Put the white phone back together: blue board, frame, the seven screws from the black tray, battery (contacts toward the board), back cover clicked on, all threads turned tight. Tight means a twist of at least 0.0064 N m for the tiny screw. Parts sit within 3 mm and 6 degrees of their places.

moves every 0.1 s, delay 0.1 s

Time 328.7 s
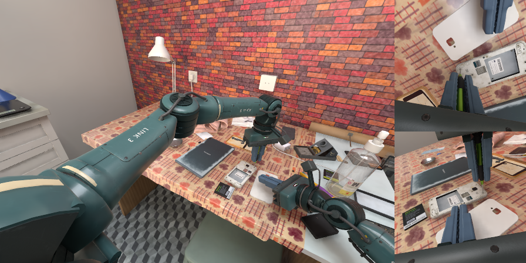C530 R556603351451534580585500552001e605589235 L557603371500600501400500491010e491539336 E535530

L499504499500559501500
L499504499500559501500
L499504499500555501500
L499504500499536501500
L499504500499515501500
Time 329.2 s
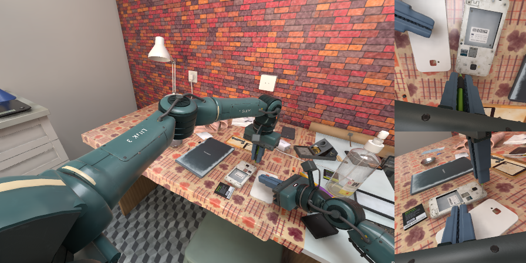C530 R556603351451534580585500552001e605589235 L557603371501600501438500578010e490540337 E535530

hold
hold
L499504499499478500510
L499504499499457500507
L499504500499446500500e502497500
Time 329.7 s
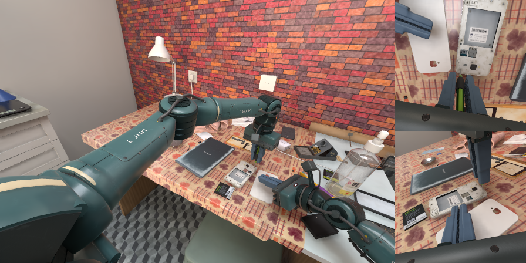C530 R556603351451534580585500552001e605589235 L557603370501600500422500562017e490541337 E535530

L500504500499445501500
L500504500499445501500
L500504500499445500500
L499504500500445500500
L499504500500445500500
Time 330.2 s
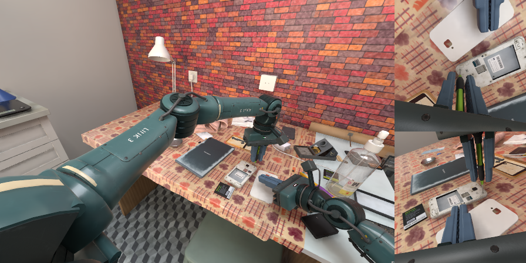C530 R556603351451534580585500552001e605588235 L557603370500600500402500479017e491539336 E535530

L500504500499445500500
L500504501499445500500
L500504500499445500500
L500504500500445500500
L500505500500445500500e501496499
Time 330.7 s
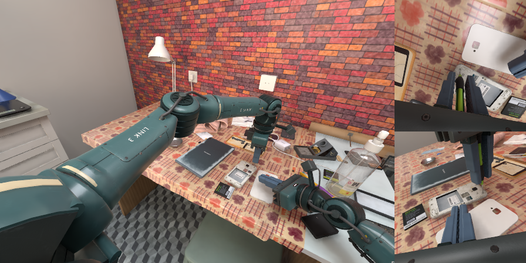C530 R556603351451534580585500552001e605588235 L557603370500600500462500407017e491539336 E535530

L500505500499445500500
L500505499499445500500
L500505500499444500500
L500505500500445500500
L500505500500445500500
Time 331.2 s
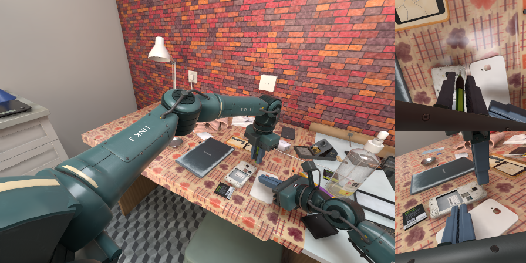C530 R556603351451534580585500552001e605589235 L557603371500600500564500423017e492537336 E535530

L499505500499445500500
L499505500499445500500
L500505500499445500500
L500505499499445500500
L500505499499445500500e502496498
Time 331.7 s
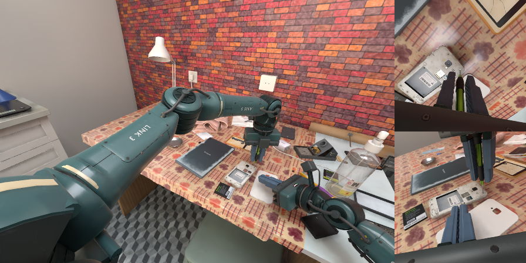C530 R556603351451534580585500552001e605589235 L557603371500600500600500500017e492536335 E535530

L499505500499445500500
L500505500499445500500
L500505500499445500500
L500505500499446500500
L500505499499445500500
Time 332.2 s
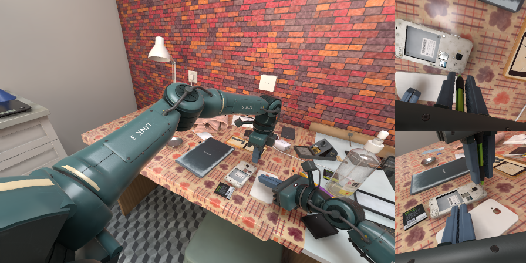C530 R556603351451534580585500552001e605589235 L557603371501600500547500588017e493534335 E535530

L500506499499445500500
L500506499499453500482
L499506500500490501500
L499506500500531501500
L499506500500553501500
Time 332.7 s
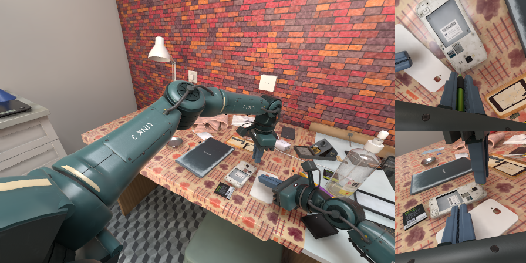C530 R556603351451534580585500552001e605589235 L557603371500600500512500599011e493533334 E535530

L499506500500559501500
L499506500501559501500
L499506500501559501500
L499506500501559501500
L499506501501559501500e501503501
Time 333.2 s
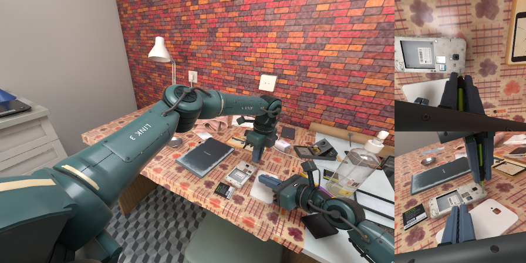C530 R556603351451534580585500552001e605589235 L557603370500600500592500540011e492535335 E535530

L499506501500559501500
L499506501500559501500
L500506501501559501500
L500506501501559500500
L500506501501559500500
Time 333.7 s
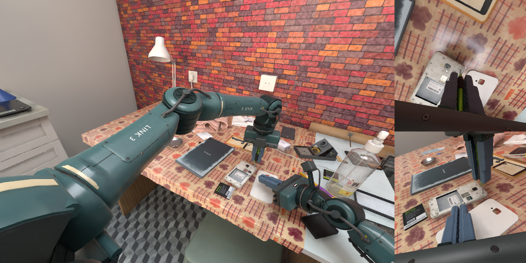C530 R556603351451534580585500552001e605589235 L557603370500600500586500449011e492536335 E535530

L500506500500559500500
L500506500500559500500
L500506500500559501500
L500506500501560501500
L500506499501560501500
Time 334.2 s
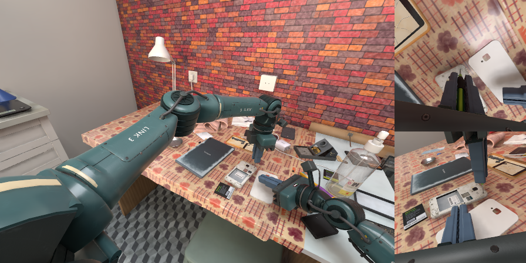C530 R556603351451534580585500552001e605589235 L557603371500600501489501401011e491538336 E535530

L500506499500559500500
L500506499499559501500
L500506499499559501500
L500506499500559501500e501503500
L499506499500559501500e500501500
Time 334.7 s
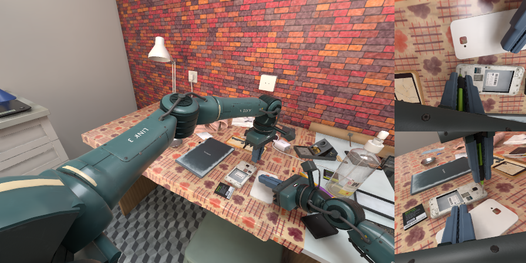C530 R556603351451534580585500552001e605589235 L557603371500600501413501450011e491539336 E535530

L499506499500560501500
L499506499500560501500
L499506499500559501500
L499506499500559502500
L499506499500555502500
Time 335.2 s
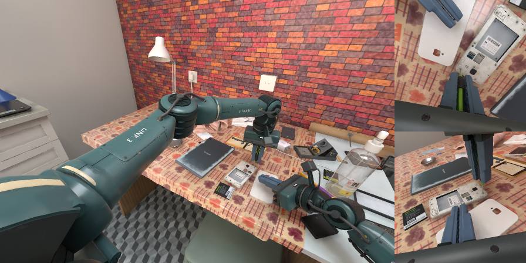C530 R556603351451534580585500552001e605589235 L557603371501600501414501550011e490540337 E535530

L499507500500537501500
L499507500499515501500
hold
hold
R493503512
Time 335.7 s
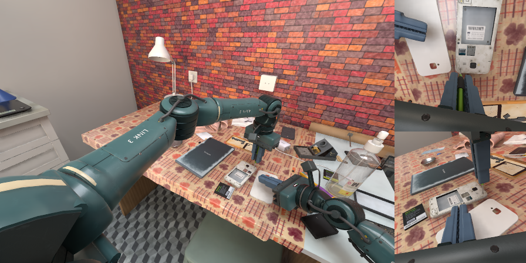C530 R556603351451534580585500552001e605589235 L557603371501600500442500581011e491541336 E535530

R486504524
R483505526
R487506521
R493507513
R497506506
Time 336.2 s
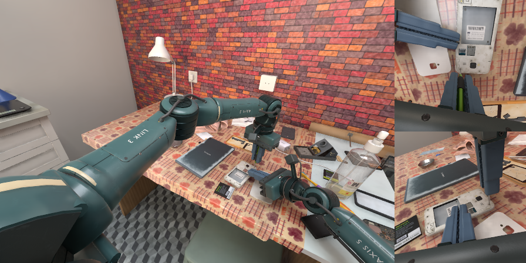C530 R549606361451534580585500552001e597589245 L557603371501600500442500581011e491541336 E535530

R500506502
R500506501
hold
R500502500
hold
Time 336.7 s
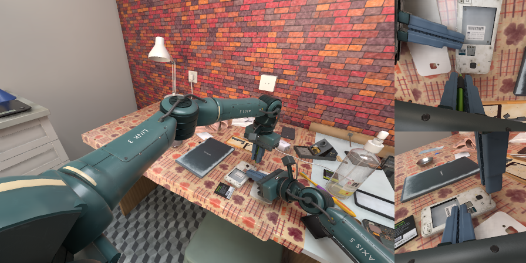C530 R549608361451534580585500552001e596589245 L557603371501600500442500581011e491541336 E535530

hold
hold
hold
R501502501
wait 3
R499500501
R499500500
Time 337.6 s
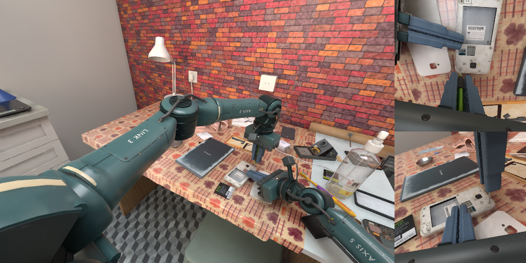C530 R549608361451534580585500552001e596589245 L557603371501600500442500581011e491541336 E535530

hold
R500502500
hold
hold
hold
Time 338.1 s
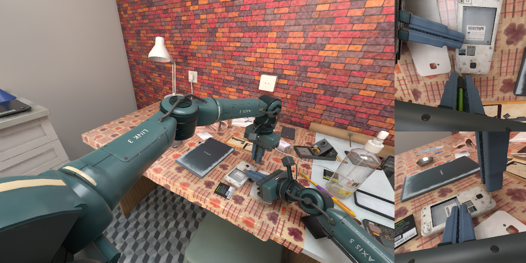C530 R549608361451534580585500552001e596589245 L557603371501600500442500581011e491541336 E535530

R501502501499501500500
R501504501
R500503501
R499502501
R499502502
R499502502
